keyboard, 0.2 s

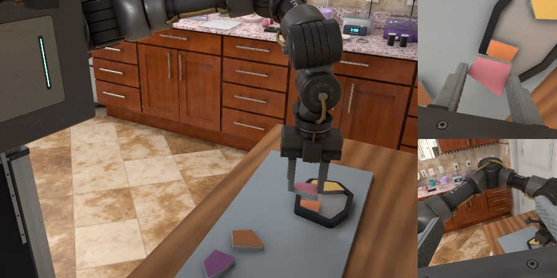R -156 76 673, 70 7 71, 72 -7 -69, 110. L 192 485 738, 0 100 0, 99 0 -13, 47. Camera 570, 0 46 89, 100 0 0

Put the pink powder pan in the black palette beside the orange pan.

L> d15 f3 s1 q22 x4
